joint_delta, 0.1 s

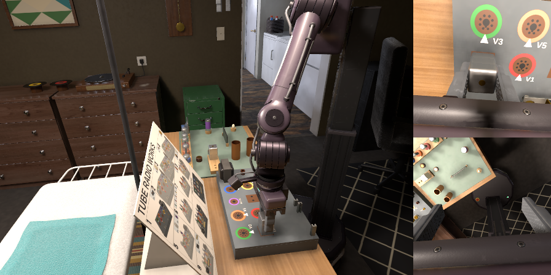R joints 148 -12 -117 69 -79 67 163, 435 82 574, 0 0 -100, 0 -100 0, 110. L joints 45 94 -121 59 -17 33 107, 104 739 80, 0 0 -100, 48 -88 0, 33. Torso joints 935. Base. Camera 41 1250 595, 35 -81 -46, -93 -38 -5

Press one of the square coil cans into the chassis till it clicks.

R504487492487499512495500 L491476478483534505529467 T499 B500500500
